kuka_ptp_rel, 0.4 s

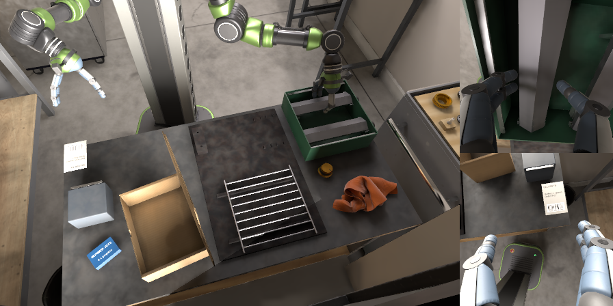R joints 5 -26 137 48 -97 71, 374 -141 219, 48 13 -87, 26 -97 0, 126, tips 0 -75 146, 12 74 147, -12 74 147. L joints 79 14 81 36 -77 116, 237 702 86, 0 -2 -100, 95 30 -1, 63, tips 0 42 145, 12 -38 146, -12 -38 146. Torso joints 734. Base. Camera 1008 386 982, -50 -2 -86, -5 100 0

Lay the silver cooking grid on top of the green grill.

R: PTP_REL {A1 -0.16, A2 0.27, A3 -0.20, A4 -0.06, A5 0.01, A6 0.20}
L: PTP_REL {A1 -6.21, A2 -6.30, A3 13.60, A4 0.99, A5 4.35, A6 5.34}
L: GRIP(66.2)
L: SET_index({index_x 0.0, index_y 3.7, index_z 0.1})
L: SET_middle({middle_x 0.0, middle_y 3.2, middle_z 0.2})
SET_base({forward -0.1, left 0.1, turn_left 0.05})
